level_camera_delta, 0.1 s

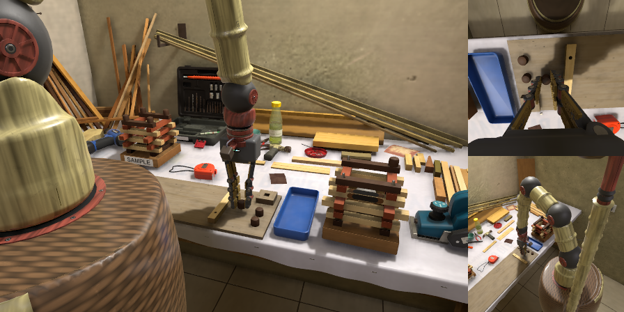R 7 456 760, 0 100 0, -94 0 35, 20. Base. Camera 503, -1 40 92, 100 3 0

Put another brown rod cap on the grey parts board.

R501514500500500500480 B500500500
